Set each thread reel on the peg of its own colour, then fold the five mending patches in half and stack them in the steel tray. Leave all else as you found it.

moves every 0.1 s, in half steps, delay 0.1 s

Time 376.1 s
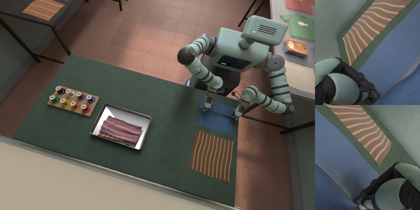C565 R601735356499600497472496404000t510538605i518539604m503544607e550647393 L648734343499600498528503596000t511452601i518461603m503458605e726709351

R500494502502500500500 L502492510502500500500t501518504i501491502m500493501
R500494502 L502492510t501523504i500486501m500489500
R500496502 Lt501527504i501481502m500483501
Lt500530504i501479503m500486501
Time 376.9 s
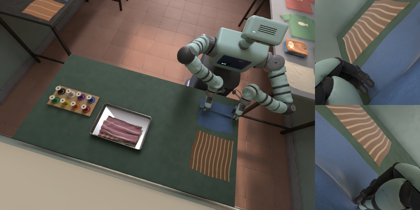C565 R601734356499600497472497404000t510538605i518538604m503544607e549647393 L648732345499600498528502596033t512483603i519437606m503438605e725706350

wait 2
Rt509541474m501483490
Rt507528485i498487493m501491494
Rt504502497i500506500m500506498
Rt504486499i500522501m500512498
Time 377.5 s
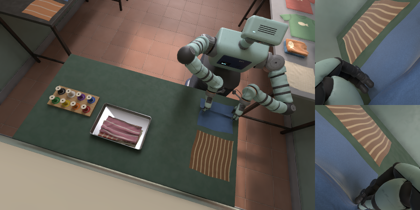C565 R601734356499600498472497404000t510538605i518539604m504545606e549647393 L648732345499600498528502596034t513484604i518438606m504438605e725707350

Rt504476500i500524501m500517499
Rt504474500i499523500m500514500
Rt500487500i500508499m500507500
Rt500497500i500501500
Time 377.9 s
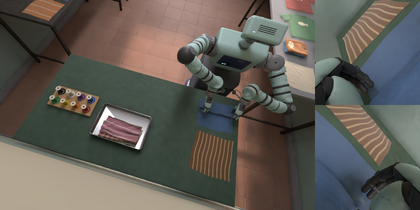C565 R601734356499600498472497404035t513515604i518564605m504562605e549647393 L648732345499600498528502596034t513484604i518438606m504438605e725707350

hold
Rt500502500
Ri500499500
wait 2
L498498500
R500498502 L498500498
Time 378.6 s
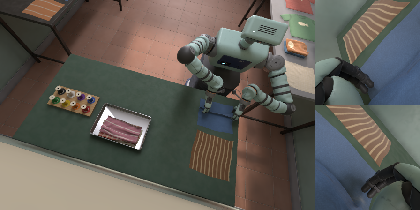C565 R601734356499600498472497404035t513516604i518563605m504563605e549647393 L648732344499600498528502596034t513484604i518438606m504438605e725707350

R502500502500498500500 L497502496500498498500
R502502502 L495504497
R500504502 L495506497
R500504500 L498508498502500500500
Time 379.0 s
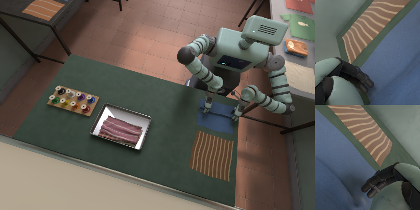C565 R601735356499600498473497404035t513516604i518563605m504563605e549647393 L647734343500600498527501596034t513484604i518438606m504438605e724707350

R500506500 L498508500
R500506500502500500500 L500510500
R500506500 L500510500
R500506500 L500506502
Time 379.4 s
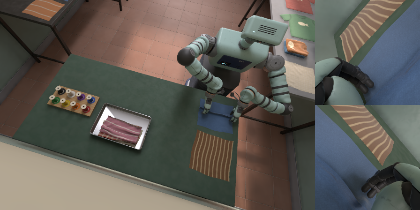C565 R601737355499600499473498404035t513516604i518563605m504563605e550648392 L647737343500600499527501596034t513484604i518438606m504438605e725709351

R500504502 L501504504
R500502502 L500504502
hold
hold
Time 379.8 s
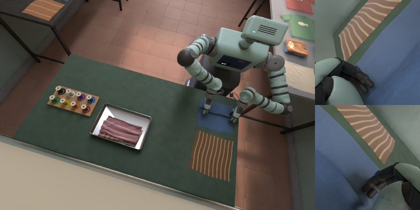C565 R601738355499600499473498404035t513516604i518563605m504563605e550649391 L647738343500600499527501596034t513484604i518438606m504438605e725711352

R500498502
hold
R500498502
R501500504
R501502504t499502500i500498500m500498500 Lt500499500i500502500
R501500504t500506499i500496499 L500498502i500501500m500501500
Rt500501500i500499500
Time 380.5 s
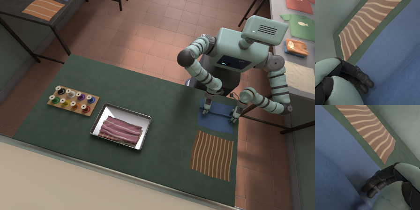C565 R601739355499600498473498404034t513516604i518563605m504563605e550650391 L647738343500600499527501596033t513484604i518438606m504438605e725711352

Rt500507499i500495499m500498500
Rt501514497i500490498m500495499 Lt500498500i500502500m500502500
Rt500500501i500500501m500500501 Lt500495499i500505499
Rt500505499i500497500m500497500 Lt500498500i500503500m500502500
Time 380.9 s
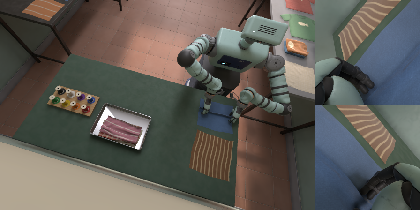C565 R601739355499600498473498404021t513524603i518556604m504559605e550650391 L647739342500600499527501596031t513483604i518439606m504439605e725711352

Rt499494502i500503501m500500501 Lt500496499i500504499
Rt499497501i500500501m500498500 Lt501489498i500508498m500504499
Rt500500501i500499500 Lt500500501i500501500m500501500
Rt500499500i500500501 Lt500492499i500506499m500504499
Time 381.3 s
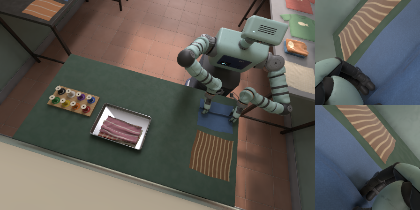C565 R601739355499600498473498404022t513523604i518557605m504558605e550650391 L647739342500600499527501596021t513477603i518446605m504442605e725711352

Ri500501500 Lt499504501i500496501m500501500
Rt500499500i500499500m500498500 Lt499501501i500498501m500502501
Rt500505500i500496499 Li500497501m500501501
Rt501511498i500492498m500497499 Lt500501500
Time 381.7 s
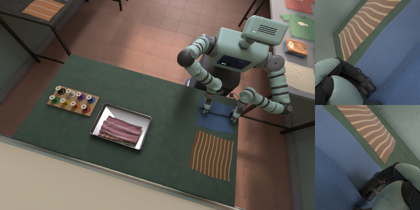C565 R601739355499600498473498404021t513523604i518556606m504557605e550650391 L647739342500600499527501596019t513476604i518445605m504444605e725711352

Rt501516495i500490497m500496498
Rt501513496m500496499 Lt500499500i500502500m500501500
Rt499493502i500505502m500500501
Rt499491503i500505502m500501501 Lt500498500i500503500m500503500
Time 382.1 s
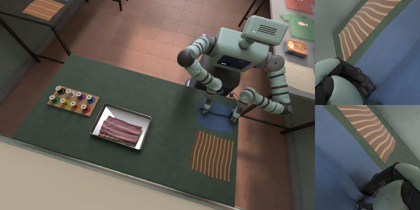C565 R601739355499600498473498404002t513535601i518547603m504552604e550650391 L647739342500600499527501596019t513476604i518445605m504445606e725711352

Rt500497502i500501501 Lt500496499i500503499m500502499
Rt500498501i500499500m500498500 Lt501489497i500507498m500504498
Rt500504499i500497499m500499500 Lt500499500i500501500m500501500
Rt501512496i499492498m500496499 Lt501491497i500506498m500503499
